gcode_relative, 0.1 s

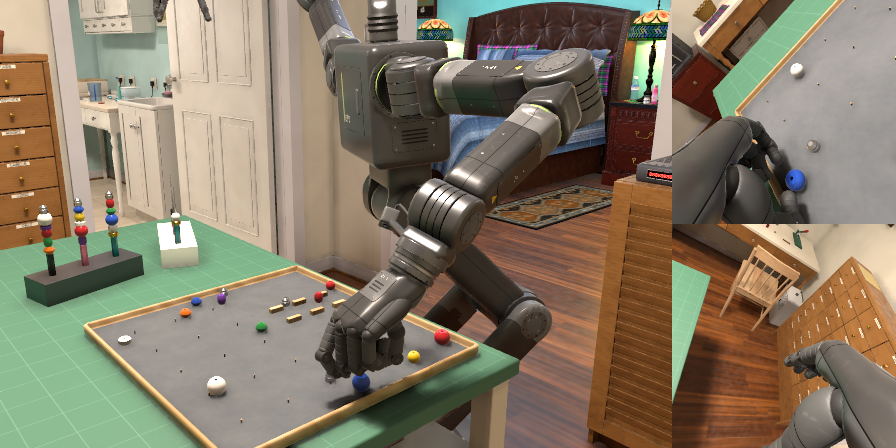R 415 -369 480, 0 0 -100, 100 0 0, 96, tips 15 -12 123, 21 106 124, 4 106 125, -13 107 122, -28 104 102. L 272 682 27, 0 1 -100, -98 -20 0, 18, tips 17 -24 107, 17 -69 107, 6 -44 74, -10 -40 66, -21 -39 59. Base. Camera 479 1350 423, -24 -93 -28, -97 26 -1

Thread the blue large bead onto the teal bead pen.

T2 G91 G1 X1.6 Y-0.6 Z0.2 A0.0 B0.0 C0.0 S17.3
